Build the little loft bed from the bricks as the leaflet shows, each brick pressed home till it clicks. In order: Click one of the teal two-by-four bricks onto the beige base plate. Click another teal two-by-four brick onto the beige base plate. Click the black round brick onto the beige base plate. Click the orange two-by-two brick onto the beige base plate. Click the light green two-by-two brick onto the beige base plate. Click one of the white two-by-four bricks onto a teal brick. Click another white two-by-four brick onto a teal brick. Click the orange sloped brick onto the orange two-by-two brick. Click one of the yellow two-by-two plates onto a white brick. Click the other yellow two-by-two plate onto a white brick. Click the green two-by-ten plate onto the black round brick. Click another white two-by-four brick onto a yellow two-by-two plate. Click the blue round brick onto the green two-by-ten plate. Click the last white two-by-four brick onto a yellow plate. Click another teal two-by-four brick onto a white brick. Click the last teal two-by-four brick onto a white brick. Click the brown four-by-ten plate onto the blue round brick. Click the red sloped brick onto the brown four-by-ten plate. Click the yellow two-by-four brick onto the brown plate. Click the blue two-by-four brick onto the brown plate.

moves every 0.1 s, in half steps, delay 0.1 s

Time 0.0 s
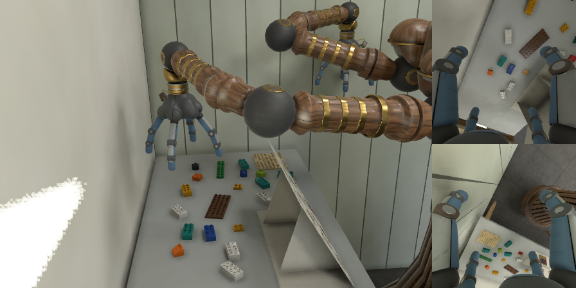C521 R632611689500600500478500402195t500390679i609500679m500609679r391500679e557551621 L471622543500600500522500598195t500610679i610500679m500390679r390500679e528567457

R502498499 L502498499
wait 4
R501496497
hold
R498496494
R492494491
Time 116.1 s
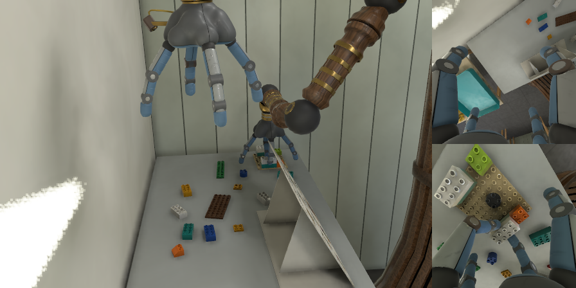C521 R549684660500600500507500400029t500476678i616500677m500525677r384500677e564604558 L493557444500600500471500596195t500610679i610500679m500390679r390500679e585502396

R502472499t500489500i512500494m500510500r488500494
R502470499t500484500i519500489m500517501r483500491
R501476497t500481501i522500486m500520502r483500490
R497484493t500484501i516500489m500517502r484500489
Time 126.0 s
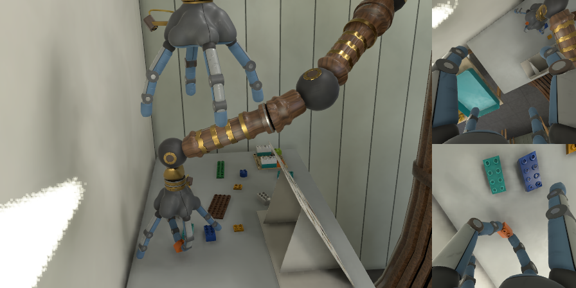C521 R467681511500600500550500413026t500482678i627500672m500527678r376500673e565571513 L493557443500600500471500596195t500610679i610500679m500390679r390500679e585501395

R504490509500504500500
R511484524500514500500r504500502
R521478541500524500500r504500502
R530476561500538500500
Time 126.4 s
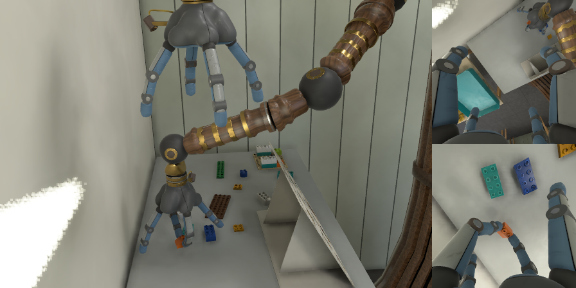C521 R469679514500600500543500410026t500482678i627500672m500527678r381500676e567570511 L493557443500600500471500596195t500610679i610500679m500390679r390500679e585501395

R538478577500548500500
R539482585500552500500e511502491
R540486587501554497500e509504496
R543490588501554497500
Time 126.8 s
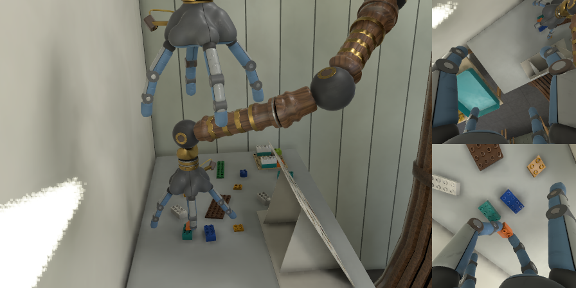C521 R477674531499600500508500400026t500482678i627500672m500527678r384500677e572569506 L493557443500600500471500596195t500610679i610500679m500390679r390500679e585501396

R543490588500554500500
R545492589502552499500
R546492591501552497500
R546494591499554498500
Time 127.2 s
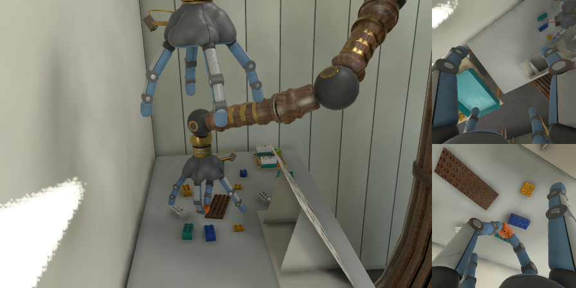C521 R486673550499600500467500405026t500482678i627500672m500527678r384500677e574568504 L493557443500600500471500596195t500610679i610500679m500390679r390500679e585501396

R547494593500554500500
R550496594502552499500e483502515
R551496591501552497500
R552496590501552497500
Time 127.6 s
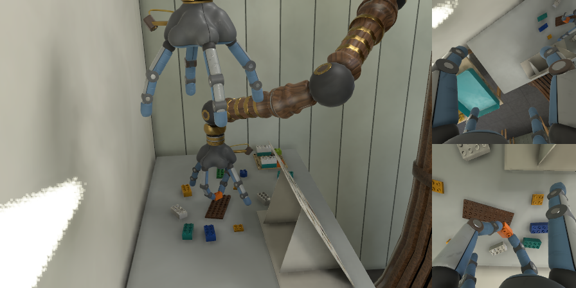C521 R496672570499600500432499427026t500482678i627500672m500527678r384500677e572566505 L493557443500600500471500596195t500610679i610500679m500390679r390500679e585501396

R552498590502552499500
R553498588500552500500e466498527
R553496588500554500500e465498529
R555496587501554497500e461496531
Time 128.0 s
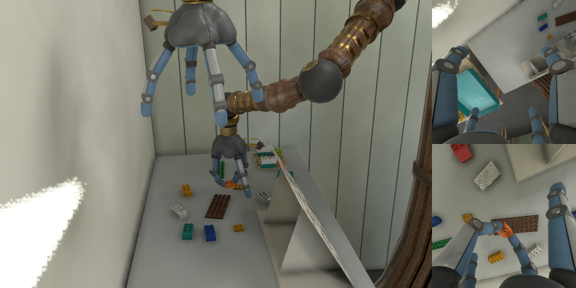C521 R508671589499600500408499460026t500482678i627500672m500527678r384500677e565565509 L493557443500600500471500596195t500610679i610500679m500390679r390500679e585501395

R555496582501552497500e459494534
R556496580500552500500t500518490m498469482e459494536
R555496581500552500500e457494542
R556498580502552499500e457496546
